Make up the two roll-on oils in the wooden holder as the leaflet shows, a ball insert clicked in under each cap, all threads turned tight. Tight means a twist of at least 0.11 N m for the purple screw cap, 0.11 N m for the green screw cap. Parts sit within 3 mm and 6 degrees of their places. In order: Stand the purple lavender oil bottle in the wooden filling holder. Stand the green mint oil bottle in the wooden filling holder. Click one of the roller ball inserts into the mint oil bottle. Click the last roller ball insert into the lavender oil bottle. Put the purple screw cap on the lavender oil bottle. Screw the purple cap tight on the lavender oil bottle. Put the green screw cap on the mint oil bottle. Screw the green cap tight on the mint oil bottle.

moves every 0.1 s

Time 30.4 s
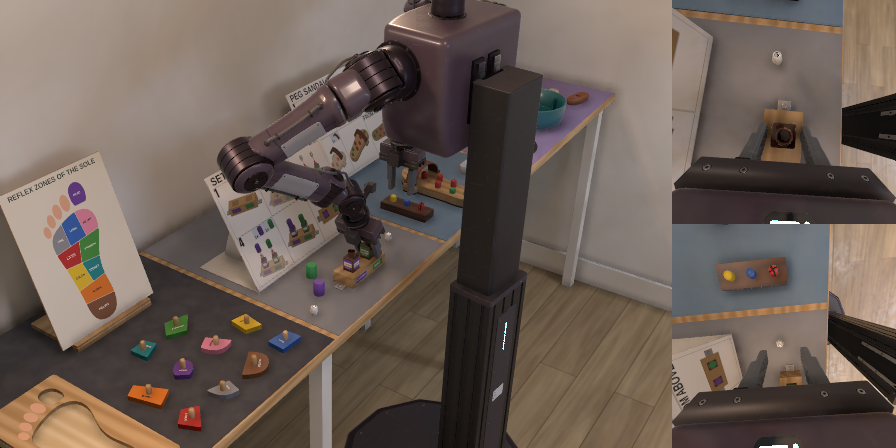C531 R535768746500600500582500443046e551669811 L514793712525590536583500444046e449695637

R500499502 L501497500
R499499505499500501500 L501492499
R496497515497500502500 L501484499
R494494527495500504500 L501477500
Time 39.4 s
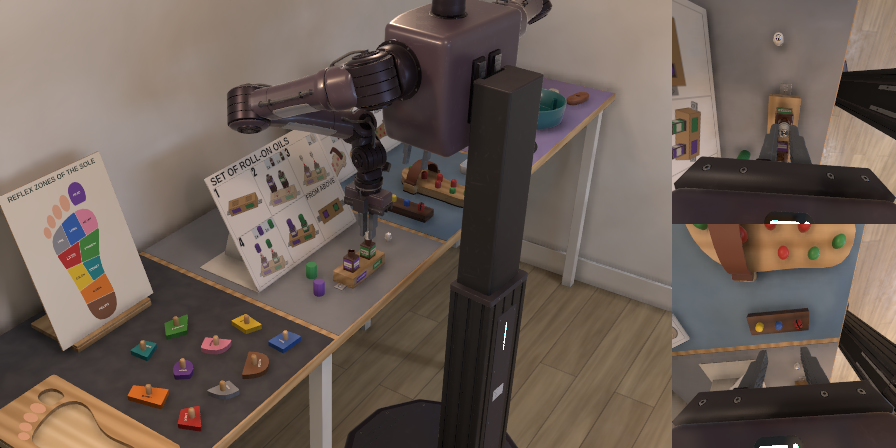C531 R546767781485597479582500443046e619664811 L513780711501600501582500443014e446686686

hold
L500500498
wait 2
L500503498
L500507498
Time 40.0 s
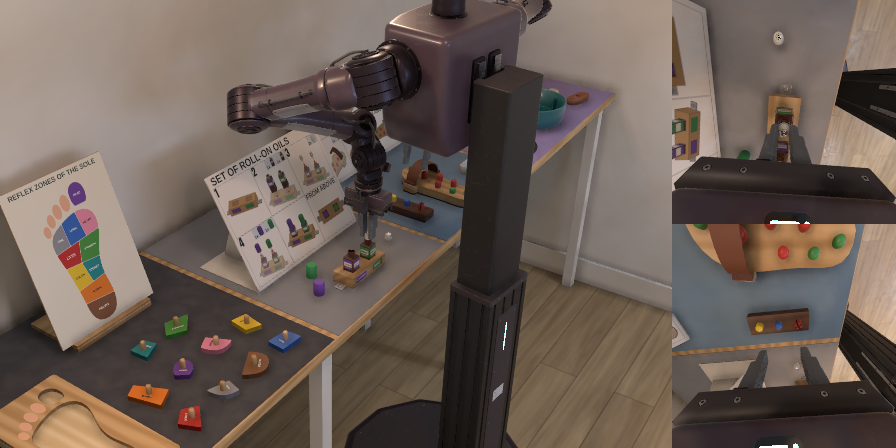C531 R546767781485597479582500443046e619664811 L513781710501600501582500443014e446687686

L500509499
L499511498
L499513497
L499514497
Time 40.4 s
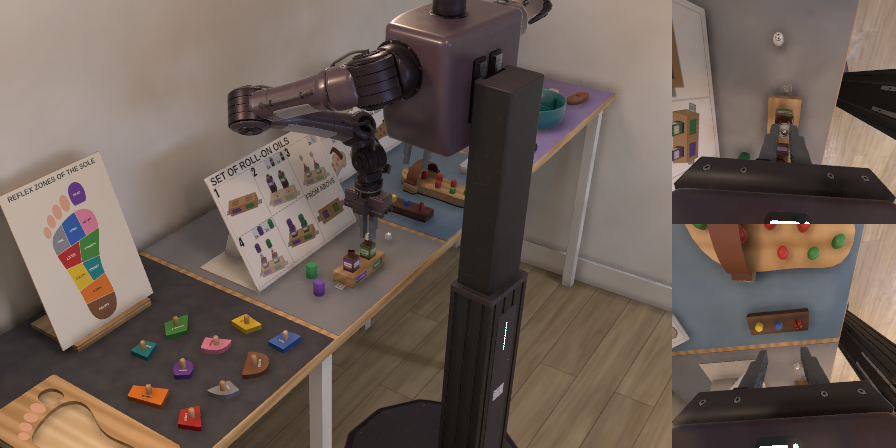C531 R546767781485597479582500443046e619663812 L513782711501600502582500443014e446687685

L499514497
L499513497
L499508497
L499501497
L499496497
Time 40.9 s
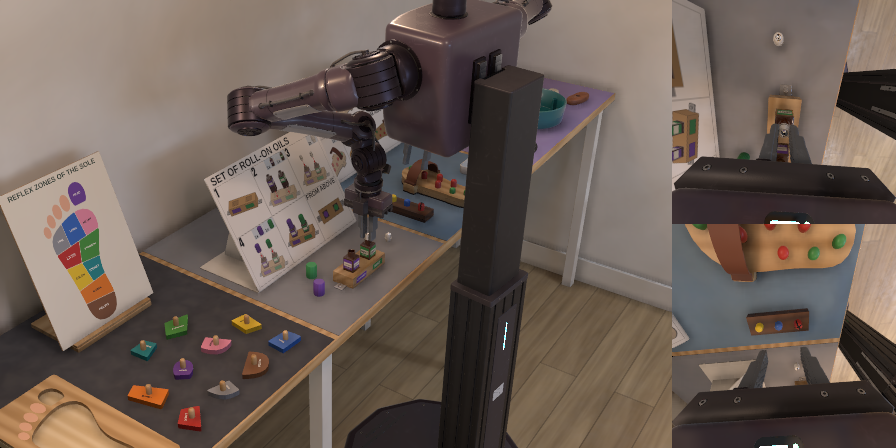C531 R546767781485597479582500443046e619664812 L513782711501600502582500443014e446687685

L500493498
L500493498
hold
hold
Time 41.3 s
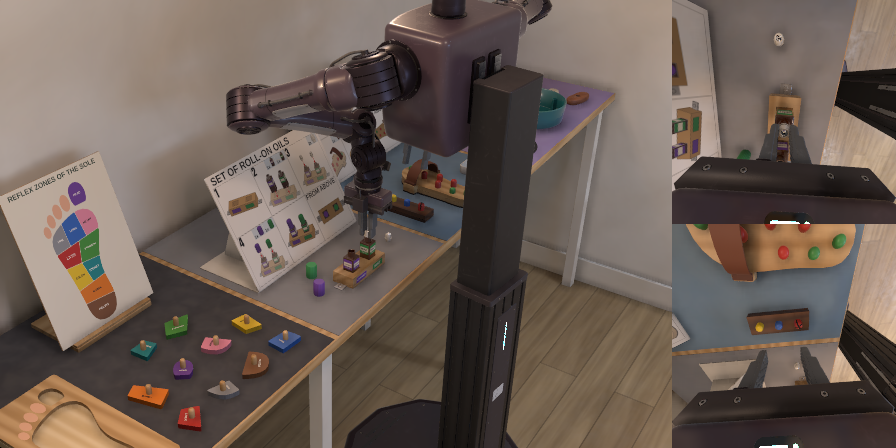C531 R546767781485597479582500443046e619664811 L513780711501600502582500443014e446686685

hold
L500504498
L500508498500500500518
hold
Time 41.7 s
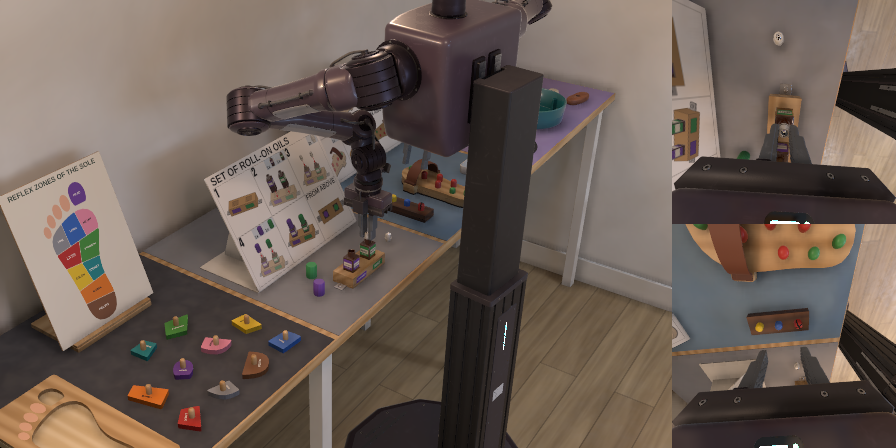C531 R546767781485597479582500443046e619664811 L513781711501600502582500443014e446687685

L500501498
hold
hold
hold
hold
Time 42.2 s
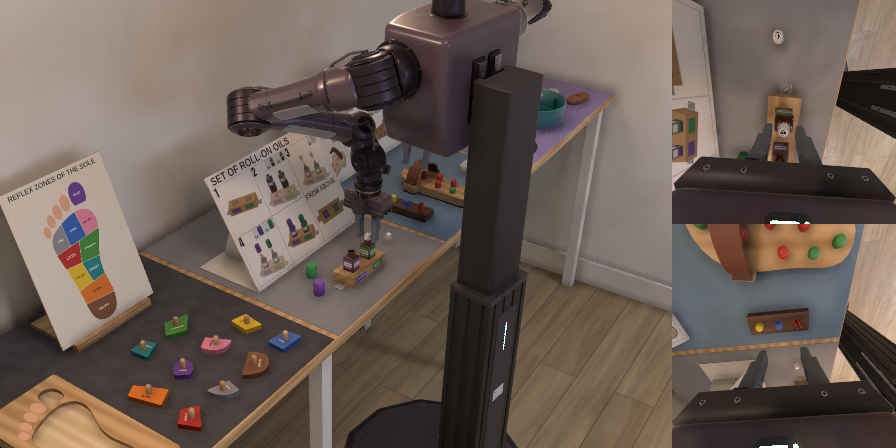C531 R546767781485597479582500443046e619664811 L513782710501600501582500443032e446687685

L500497499
L501492500e499493505
L502483504
L506476510501500499500
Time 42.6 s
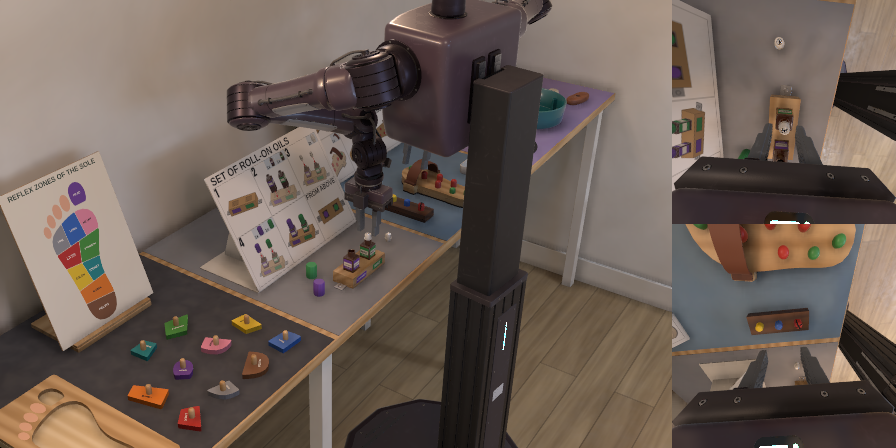C531 R546767781485597479582500443046e619664811 L513776712501600502582500443032e446685687

L514477525502500498500e507484526
L521484538502500499500e516483541
L524501545e527496543
L524518545498500501500e531510537
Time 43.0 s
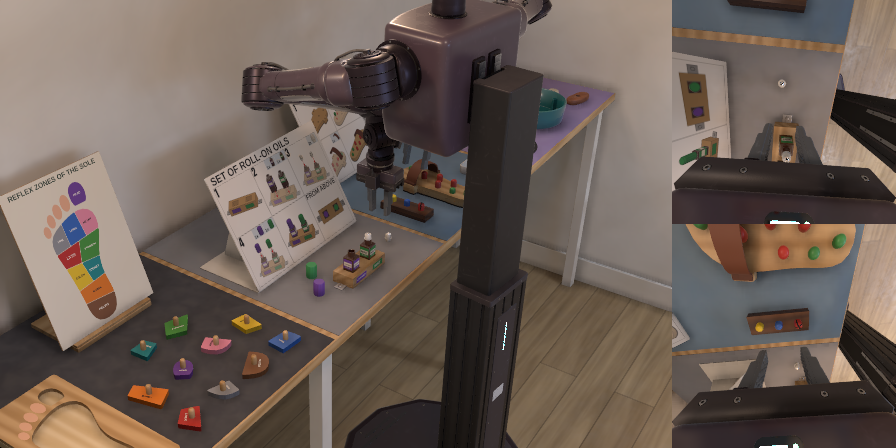C531 R546767781485597479582500443046e619663811 L521772727503600504582500443032e453680702

L520529537497500501500e532517529
L513532527498500502500
L507529515
L503523506500500501500
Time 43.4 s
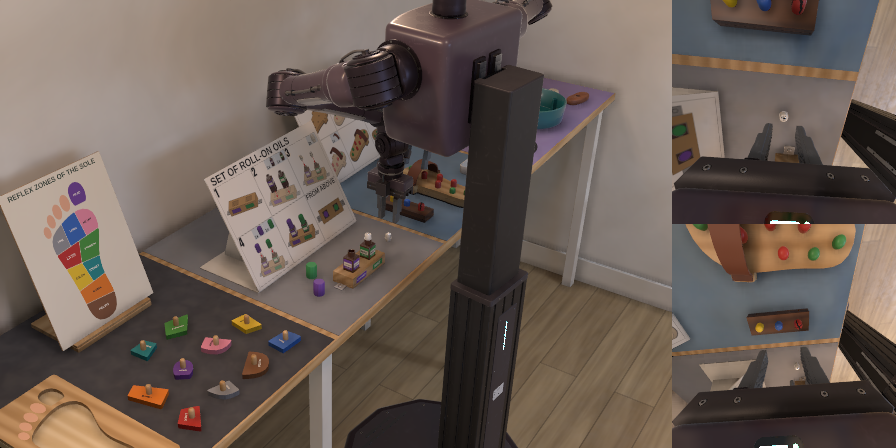C531 R546767781485597479582500443046e619664812 L527787741500600499582500443032e465688712

L501514501
L500507500
hold
hold
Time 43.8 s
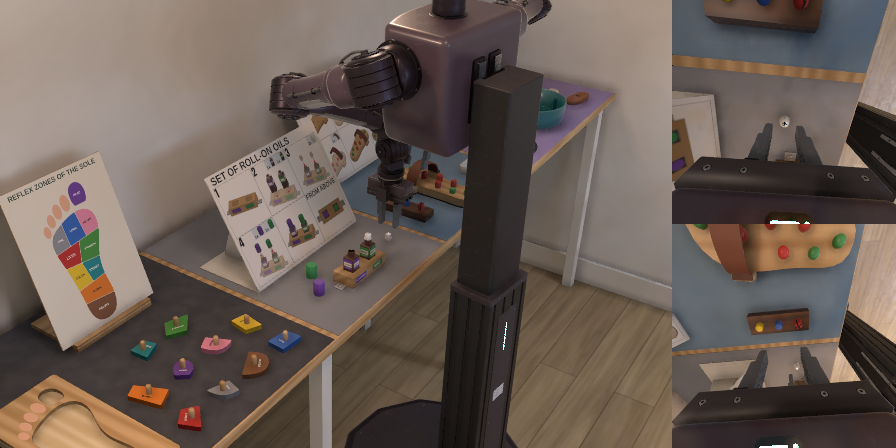C531 R546767781485597479582500443046e619664811 L527790741500600499582500443032e467690712

hold
hold
L500501498
L500504498
L500510497
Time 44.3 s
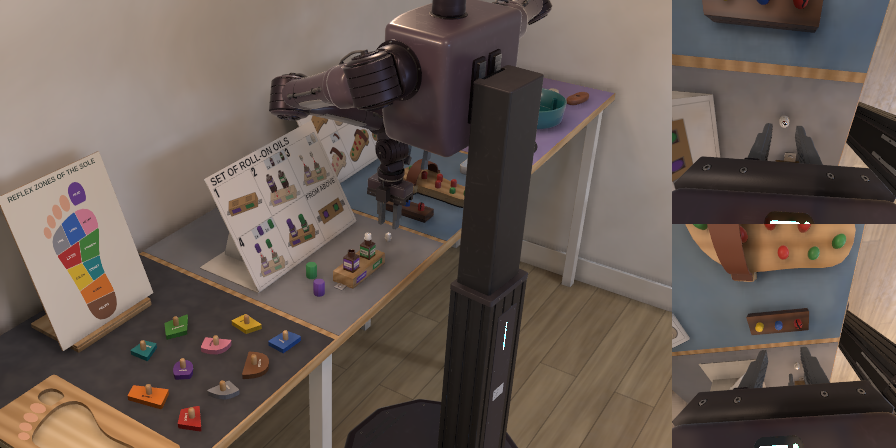C531 R546767781485597479582500443046e619664811 L527790741500600500582500443032e467690712

L500516497
L500517498
L500515498
L500509498
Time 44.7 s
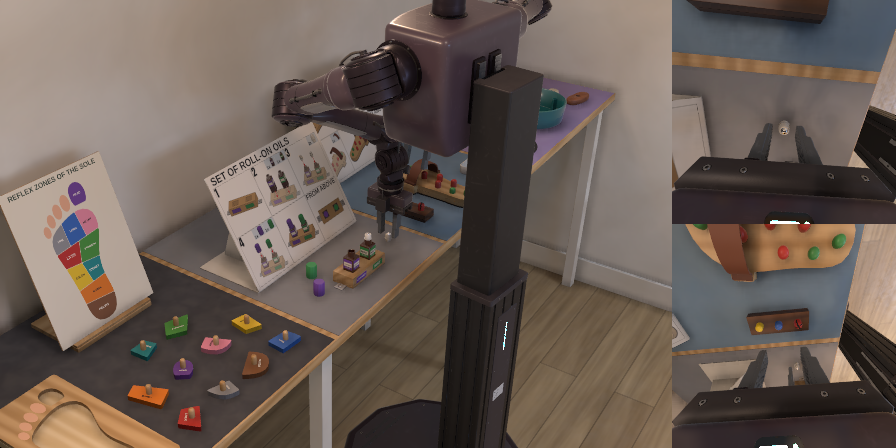C531 R546767781485597479582500443046e619664811 L527797741500600500582500443032e469694711

L501504498
L500501499
hold
hold
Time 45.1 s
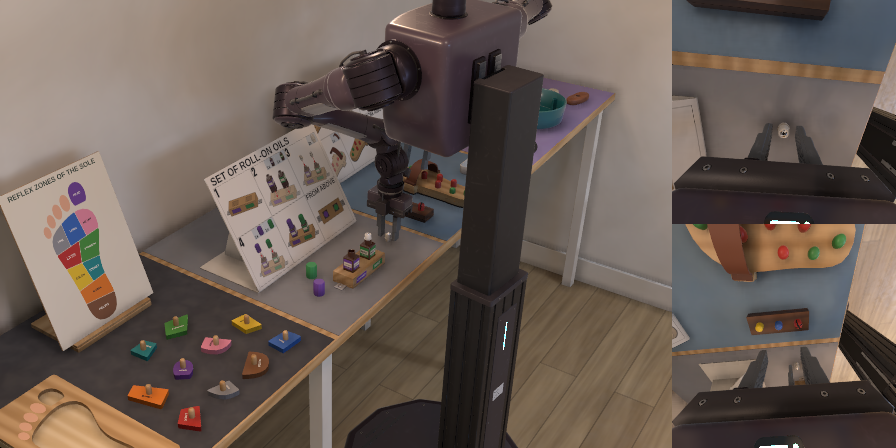C531 R546767781485597479582500443046e619664811 L527799741500600500582500443032e469695711

L500499499500500499468
hold
hold
hold
